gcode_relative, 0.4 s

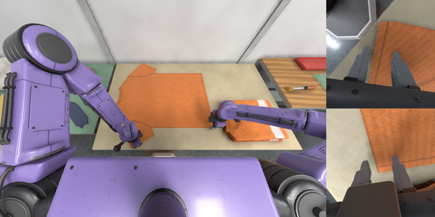R 352 -312 830, 0 0 -100, 100 -2 0, 40. L 246 153 830, 0 0 -100, 84 54 0, 40. Base. Head 0 62. Camera 114 -1 1500, 47 0 -88, 0 -100 0

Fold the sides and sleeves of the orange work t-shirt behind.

T1 G91 G1 X0.0 Y-0.1 Z-0.4 A0.0 B-0.1 C0.3 S40.2
T2 G91 G1 X-0.2 Y-0.3 Z-0.2 A0.0 B-0.1 C-0.3 S39.9
